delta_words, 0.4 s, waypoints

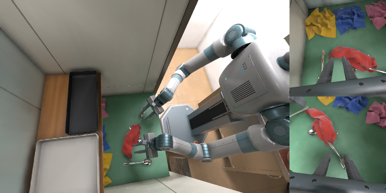R 111 1000 287, -45 85 -29, -53 1 85, 46. L 57 942 57, -51 86 -7, -15 0 99, 30. Base. Camera 1850, 11 91 40, 99 -12 0

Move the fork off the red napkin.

R left 9 down 9 near 7 tipnear 2 ccw 7 tipleft 3 L right 0 B500500500
